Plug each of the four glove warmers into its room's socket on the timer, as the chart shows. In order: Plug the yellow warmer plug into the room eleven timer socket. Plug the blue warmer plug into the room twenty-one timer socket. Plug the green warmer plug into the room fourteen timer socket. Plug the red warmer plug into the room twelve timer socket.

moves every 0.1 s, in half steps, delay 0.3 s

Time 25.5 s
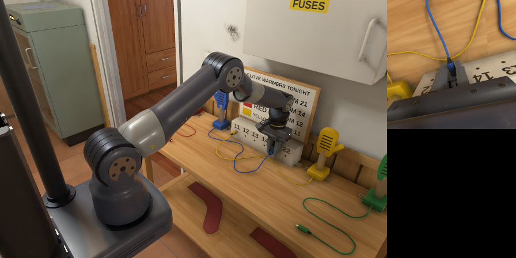C531 R580665472501600501433500574028e520562430

R494480495499500502500
R490462484
R492452454500492500500
R494458421500482500500
R499472397500460500500
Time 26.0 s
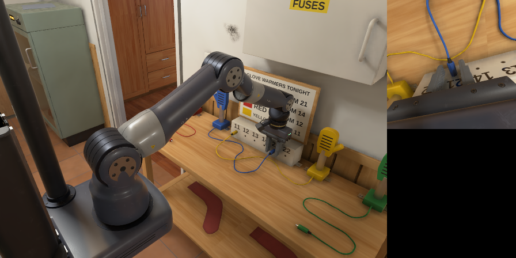C531 R580662472500600500433500574032e519559429

R504490388500440500500
R505502386500430500500
R506502389500428500500
R505500391500428500500
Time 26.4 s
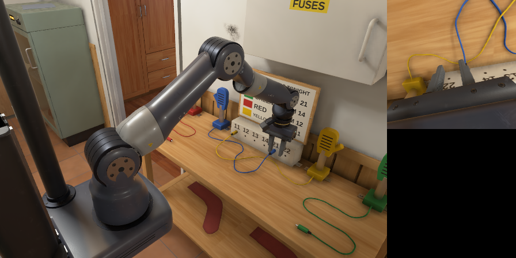C531 R579655454500600500418500558032e518547418

R504500388498428499500
R506502389498428499500
R506502389500428500500
R505502391500428500500
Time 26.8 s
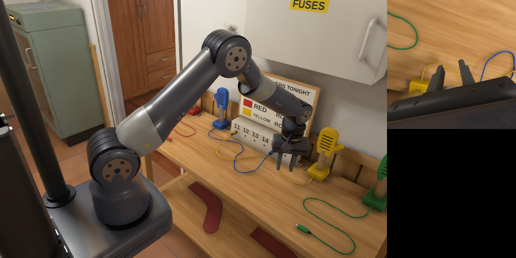C531 R581656430500600501400500508032e519542405

R505504391498428499500
R506512394498432499500
R505520400500444500500
R502524423500464500500
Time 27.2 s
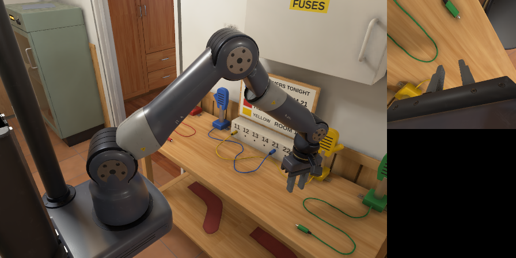C531 R583657403500600500414500449032e521540393

R501522449500484500500
R501512476
R499504493498500499500
hold
